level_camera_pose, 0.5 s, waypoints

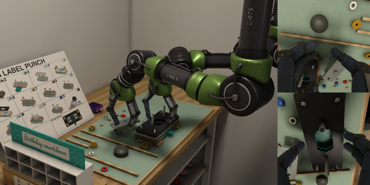R 87 553 1159, 1 100 0, 85 -1 -53, 77, tips 0 -47 145, 12 47 147, -12 47 147. L -44 524 1037, 1 100 0, -88 1 47, 27, tips 0 23 146, 12 -21 146, -12 -22 146. Base. Camera 630, 1 37 93, 100 -2 0
R522638540501600500585499447077t500500500i500500500m500500500 L489631509501600500412501547027t500500500i500500500m500500500 B500500500

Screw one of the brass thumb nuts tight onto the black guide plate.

R532631561501600499575499434035t500522500i500478500m500478500 L468637530500600500400500507028
